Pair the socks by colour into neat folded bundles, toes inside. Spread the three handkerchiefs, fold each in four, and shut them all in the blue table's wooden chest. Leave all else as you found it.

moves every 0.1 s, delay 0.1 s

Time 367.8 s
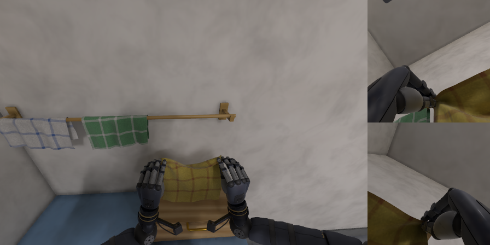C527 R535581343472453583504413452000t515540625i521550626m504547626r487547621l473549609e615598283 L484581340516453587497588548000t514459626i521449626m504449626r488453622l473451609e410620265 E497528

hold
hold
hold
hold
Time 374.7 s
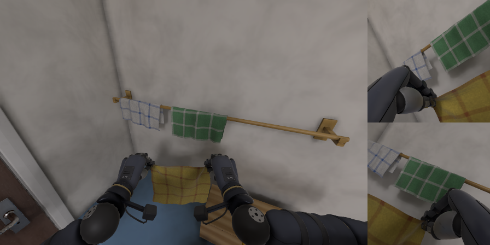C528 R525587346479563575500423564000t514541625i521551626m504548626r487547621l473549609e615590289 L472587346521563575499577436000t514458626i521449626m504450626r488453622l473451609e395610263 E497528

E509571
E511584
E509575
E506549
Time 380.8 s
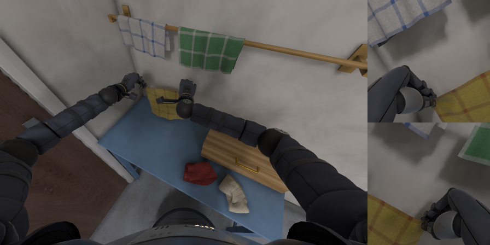C551 R501612395491577563516438577000t515541625i521551626m504548626r487547621l473549609e574592309 L450612406532577555484562423000t514458626i521449626m504450626r488453622l473451609e392581291 E500552

hold
R500503498 L500503498499501500500
R499507496499500500500 L499507496
R498512493 L498511494
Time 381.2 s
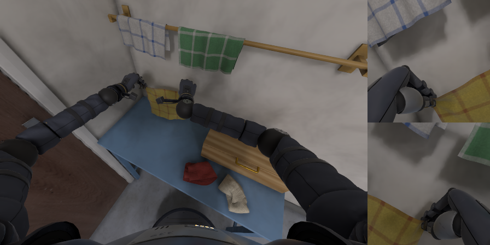C551 R501613395491577563516439577000t515541625i521551626m504548626r487547621l473549609e574593308 L450613405532577554484561423000t514458626i521449626m504450626r488453622l473451609e392581291 E500552

R498515492499500500500 L499515492499500500500
R498516491 L499515491
R498515490499500500500 L499514490499500500500
R498514490 L498515490
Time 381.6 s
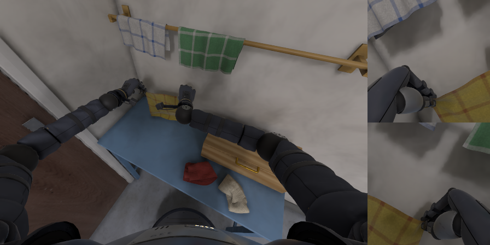C551 R500619391492578562516440578000t515541625i521551626m504548626r487547621l473549609e574597306 L449619402533578553484560422000t514458626i521449626m504450626r488453622l473451609e391586287 E500552

R498514490e500504496 L498515490499500500500
R498514489499500500500 L498514489
R498514488 L497513488
R498514488 L498514488499500500500
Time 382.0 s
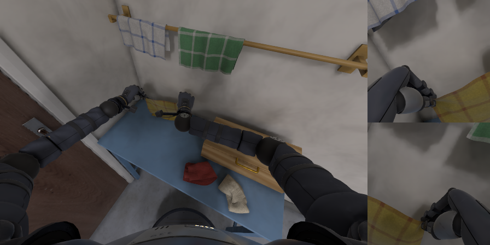C551 R499626386491579561516441579000t515541625i521551626m504548626r487547621l473549609e574600304 L448626397533579552484559421000t514458626i521449626m504450626r488453622l473451609e391590283 E500552

R498513488499501500500 L498514488
R498513488 L497513488
R497513488 L497513487
R497514487 L497513487499500500500
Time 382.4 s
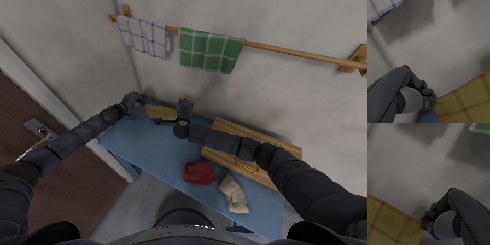C551 R498632381492579560517441579000t515541625i521551626m504548626r487547621l473549609e573603301 L447632391533579552484559421000t514458626i521449626m504450626r488453622l473451609e391595277 E500552

R497513487499499500500 L497513487
R497512487e500504496 L497513487
R497512487e500504496 L498513487
R497513487e499506495 L498513487499500501500
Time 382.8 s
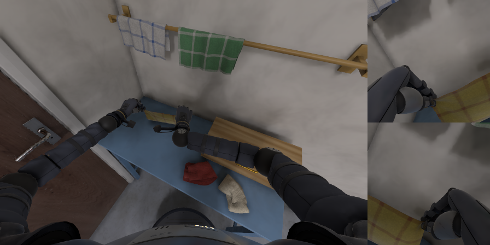C551 R497638375492580560516442580000t515541625i521551626m504548626r487547621l473549609e573606298 L446638386532580551484558420000t514458626i521449626m504450626r488453622l473451609e390598272 E500552

R497513487 L497513487
R498513487499500500500 L497512488
R498513487 L498513487
R497513487 L498513487
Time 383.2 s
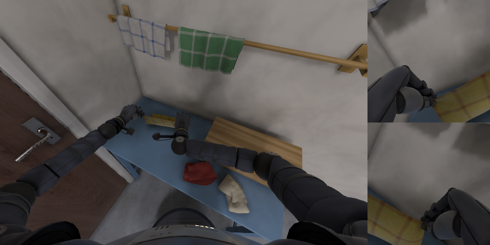C551 R496644369492580559516443580000t515541625i521551626m504548626r487547621l473549609e572609295 L445644380532580551483557420000t514458626i521449626m504450626r488453622l473451609e390601266 E500552

R497513488 L497513487499500500500
R498512488499500501500 L497513487
R498512487 L497512488
R497512487 L498512487
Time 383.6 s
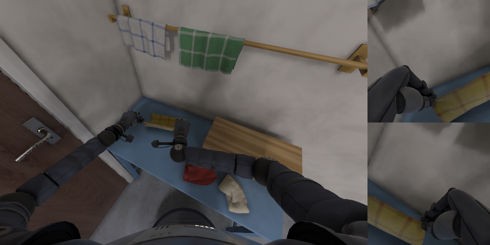C551 R495649364491581558517443581000t515541625i521551626m504548626r487547621l473549609e572612292 L443650374532581550483556419000t514458626i521449626m504450626r488453622l473451609e391604261 E500552

R497513486e497504495 L498512487
R498513487 L497513487
R498513487 L497513487499500500500
R497513487499501500500 L497513487
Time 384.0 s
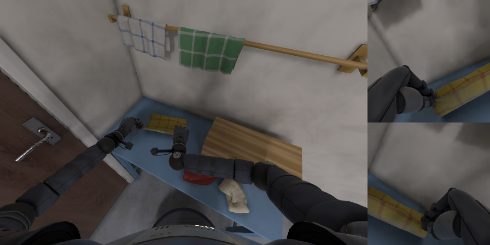C551 R493655358491581558516443581000t515541625i521551626m504548626r487547621l473549609e570614289 L442655368532581550483556419000t514458626i521449626m504450626r488453622l473451609e392607255 E500552

R497512488 L498513487
R497512487 L497513487
R498513487 L497513488
R498513487499500500500 L498512488499500500500
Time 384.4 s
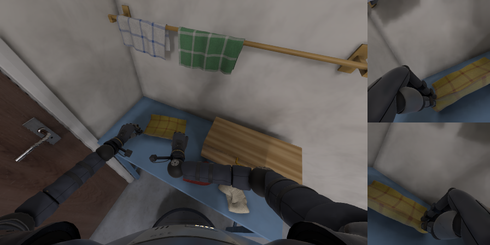C551 R492661352491581558517444581000t515541625i521551626m504548626r487547621l473549609e569617285 L441661363532581549483556419000t514458626i521449626m504450626r488453622l473451609e394609250 E500552

R498513488 L498513487
R497513488 L497513488
R497513488499500500500e497503496 L498512488499500500500
R498510490 L498510490
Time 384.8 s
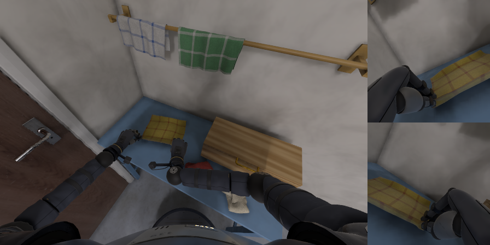C551 R491667346491582557517445582000t515541625i521551626m504548626r487547621l473549609e567619282 L440667357532582548483555418000t514458626i521449626m504450626r488453622l473451609e395611245 E500552

R499506493 L499507493
R499504496 L500504496
L500501499
hold
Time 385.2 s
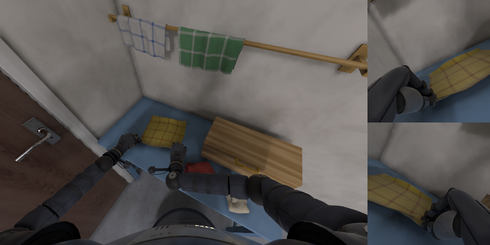C551 R490669344491582557517445582000t515541625i521551626m504548626r487547621l473549609e566619281 L439669354532582548483555418000t514458626i521449626m504450626r488453622l473451609e395611244 E500552

hold
hold
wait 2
R500499498 L500500498
R499499495499499500500 L499500495499500501500
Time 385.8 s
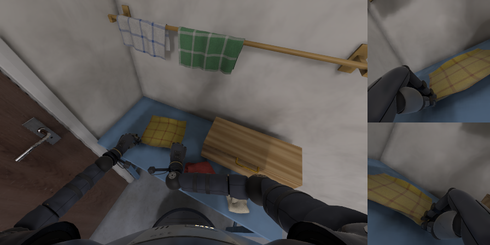C551 R490669344491582557517445582000t515541625i521551626m504548626r487547621l473549609e566619281 L439669354532582548483554418000t514458626i521449626m504450626r488453622l473451609e395611243 E500552

R498500492 L498500492
R498500490499500501500 L498500490499500500500
R498500489499500501500 L498500489499500500500
R498500489499500501500 L498500489499500501500
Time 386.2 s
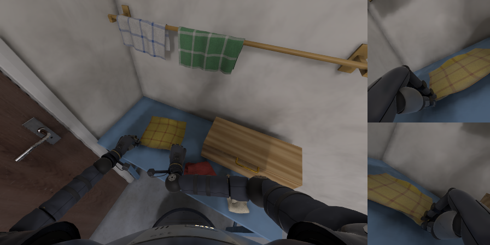C551 R490669341490583555517447583000t515541625i521551626m504548626r487547621l473549609e567620280 L439669351531583547483553417000t514458626i521449626m504450626r488453622l473451609e394611241 E500552

R498500489498500500500 L498501489499500501500
R498501490 L498500490
R498501492499500501500 L498500492499500500500
R498500494 L499500494
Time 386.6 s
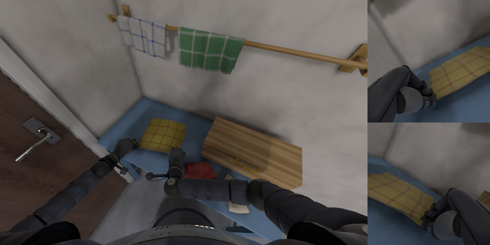C551 R489670335490584553517449584000t515541625i521551626m504548626r487547621l473549609e567621277 L438669346530584546482552416000t514458626i521449626m504450626r488453622l473451609e393609236 E500552

hold
R500500499
L500500500
hold
hold
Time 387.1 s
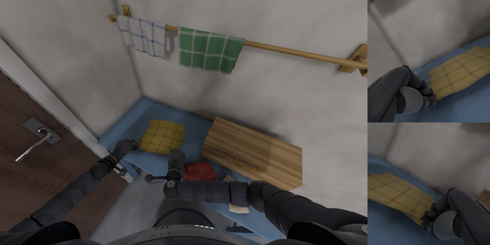C551 R488670334489584553518449584000t515541625i521551626m504548626r487547621l473549609e567621277 L437670345530584545482551416000t514458626i521449626m504450626r488453622l473451609e393609236 E500552

hold
R500500499m500495497 L500500499t503481493i499512495
R499500497500500499500t501509496i500495498m500500498r500505501l499504500e499499502 L499501497t502488496i499506498m500501498r499496500l499496500
R499501494t501496499i500507500m499512500r500511501l499509501 L499501494500499500500t501503498i500493500m500492499r499486501l498488501
R499500493t500488500i500513500m500515500r500515501l499517501 L498500493t501513499i499488500m500488500r500484500l499485501
R499500492t500486500i499512499m500513499r500510500l500515500 L498500492t501515499i500486500m500487500r501490500l500486500
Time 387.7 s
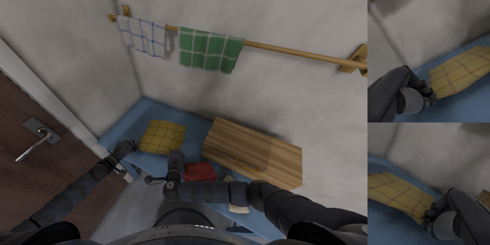C551 R488670332490584553517449584000t515540624i521554626m504554626r487554622l472555610e567622277 L437670343530584545483551416000t514458625i521445626m504445625r487444622l471443610e393609233 E500552

R499500492i500510500m500509500r500508499 L498500492i500490499m500491500r500493499l501492499
R499500493i500504500m500504500r500505499l501504499 L498500493t500505500i500497499
R499500493t500499500r500504500 L498499493499500500500m500499500r500497500
R499499492499500500500 L498499493
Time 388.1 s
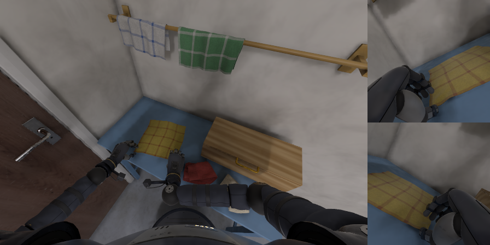C551 R488670329490584553517449584022t515528624i521565625m504565625r487565621l472568609e566622275 L436670340530584545483551416023t515472624i521434625m504434625r487435621l472432609e392608230 E500552

R500499492 L497499493
R500499494 L498499494499500500500
R500499496 L499499496
R500500498
